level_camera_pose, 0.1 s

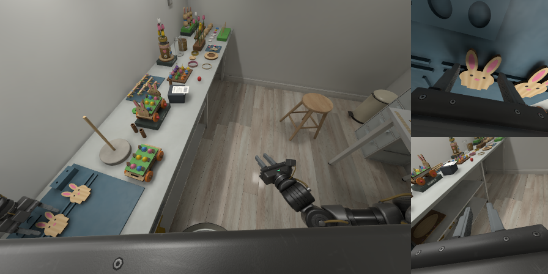R 249 602 327, -28 34 90, 96 0 30, 30. L -658 714 92, 37 92 -12, 31 0 95, 76. Base. Camera 750, 0 81 59, 100 0 0
R562650332472534590596500530030 L335679273537592488531500595076 B500500500

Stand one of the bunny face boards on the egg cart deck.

L335681273537592488531500595076
